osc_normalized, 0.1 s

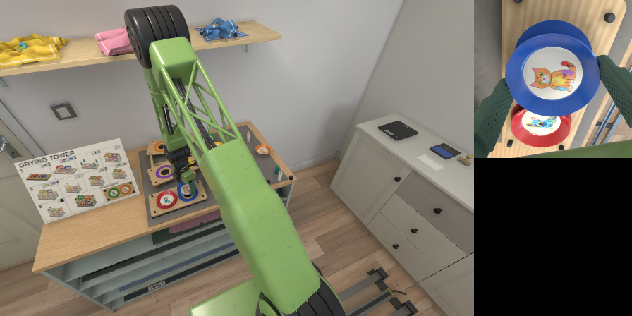R 725 129 75, -1 0 -100, -91 -42 1, 91. Base. Camera 17 163 921, 66 -28 -70, -39 -92 0

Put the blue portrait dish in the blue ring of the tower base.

[0.000, 0.000, 0.000, 0.000, 0.000, 0.000, -0.57, 0.000, 0.000, 0.000]
